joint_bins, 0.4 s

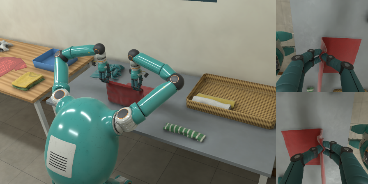R joints 137 68 -65 115 119 -102 -97, 406 -120 196, 5 1 -100, -100 -1 -5, 0, tips 0 -6 143, 12 8 145, -12 8 145. L joints 140 70 -69 116 -61 100 83, 407 124 198, 5 -1 -100, 100 2 5, 0, tips 0 7 143, 12 -8 145, -12 -8 145. Torso joints 332. Base. Camera -796 -928 1153, 68 46 -56, 50 -86 -10

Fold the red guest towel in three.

115 129 127 142 142 136 137 0 128 128 128 128 128 128 128 128 128 116 130 126 142 142 119 136 0 128 128 128 128 128 128 128 128 128 128 128 128 128
